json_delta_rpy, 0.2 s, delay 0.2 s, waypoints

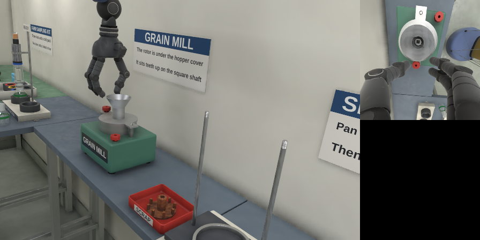R 746 43 240, 0 1 -100, -100 -8 0, 45, tips 0 -35 176, 15 32 178, -15 33 178. Base. Camera 280 -866 482, 63 71 -31, 76 -64 9

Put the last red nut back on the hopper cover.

{"arm": {"position": {"x": -20.0, "y": -64.8, "z": 28.5}, "rotation": {"roll": -0.3, "pitch": -0.2, "yaw": -17.9}, "grip": 0.24, "thumb": {"thumb_x": 0.0, "thumb_y": 1.7, "thumb_z": -0.3}, "index": {"index_x": 0.0, "index_y": -2.6, "index_z": 0.0}, "middle": {"middle_x": 0.0, "middle_y": -2.6, "middle_z": 0.0}}, "base": {"forward": -0.1, "left": 0.1, "turn_left": 0.0}}
